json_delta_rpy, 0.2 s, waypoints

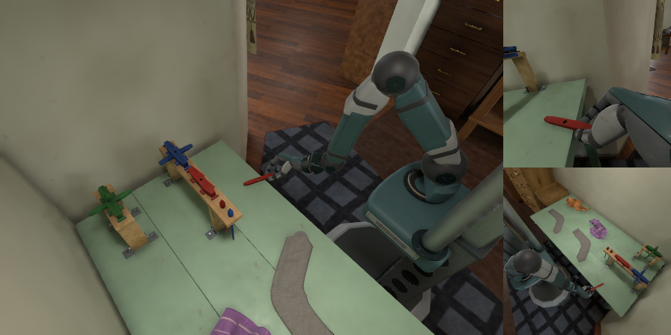R 446 325 7, 15 78 -61, 98 -18 0, 4, tips 15 32 124, 16 58 125, 7 44 71. Base. Camera -32 755 854, 50 -37 -78, -59 -81 0

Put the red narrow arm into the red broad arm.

{"arm": {"position": {"x": 0.0, "y": 0.1, "z": 7.5}, "rotation": {"roll": 0.0, "pitch": 0.0, "yaw": 0.1}, "grip": 0.00, "thumb": {"thumb_x": 1.0, "thumb_y": 12.8, "thumb_z": -3.9}, "index": {"index_x": 2.0, "index_y": -12.0, "index_z": -3.9}, "middle": {"middle_x": 0.0, "middle_y": 0.0, "middle_z": -3.0}}}
